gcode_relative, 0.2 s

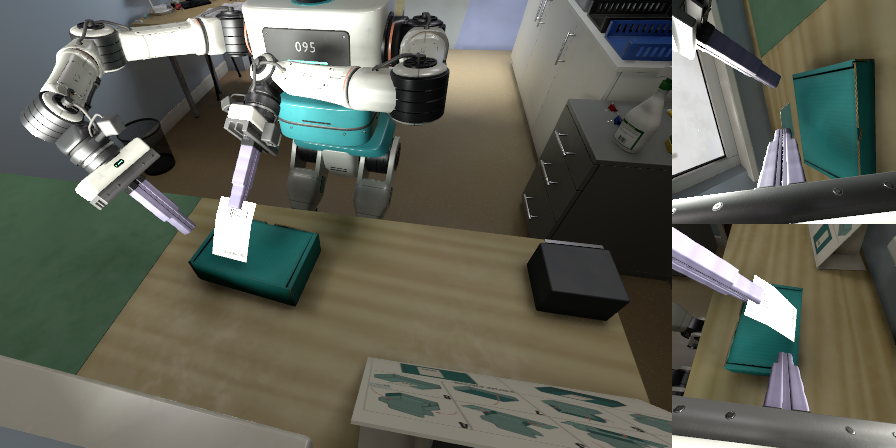R 560 -110 881, 1 58 -82, 100 -2 0, 0. L 502 -20 911, 82 -1 -57, -57 1 -82, 0. Base. Camera 859 323 1335, -62 -25 -74, -31 95 -6

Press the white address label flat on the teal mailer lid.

T1 G91 G1 X-0.2 Y9.1 Z-3.6
T2 G91 G1 X-0.6 Y-0.4 Z-15.1
